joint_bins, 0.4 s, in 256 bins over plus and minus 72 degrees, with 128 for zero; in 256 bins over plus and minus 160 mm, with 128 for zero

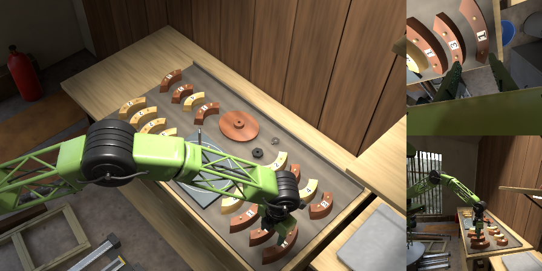R joints 18 60 60 0 60 -38, 1048 -324 111, -1 0 -100, 33 -94 -1, 58. Torso joints 706. Base. Camera 651 -874 1372, 20 61 -77, 94 -34 -2

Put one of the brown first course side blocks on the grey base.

128 136 113 128 135 126 141 128 128 128 128
